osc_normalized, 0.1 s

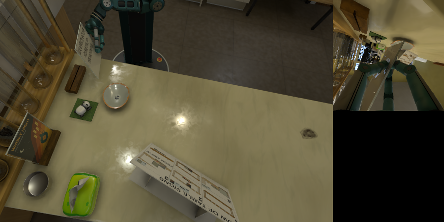R 305 -255 877, 93 -6 -36, 14 97 22, 0, tips 0 -10 152, 5 3 152, -6 3 150. Base. Camera 1019 -119 1673, -37 17 -91, 20 97 10

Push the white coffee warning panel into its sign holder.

[0.010, -0.115, 0.000, -0.126, 0.022, -0.076, 0.44, 0.000, 0.000, 0.000, 0.000, 0.000, 0.000, -0.006, 0.000, 0.000, 0.000, 0.000, 0.000]
